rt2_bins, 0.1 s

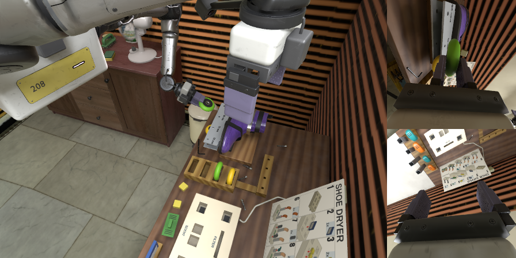R 620 36 667, 0 0 -100, 0 100 0, 94. L 216 482 164, 88 27 -39, 38 6 92, 24. Base. Camera 713 -239 878, -42 55 -72, 82 58 -3

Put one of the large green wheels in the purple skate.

0 128 128 128 128 128 128 0 124 140 119 129 112 127 216 128 128 128
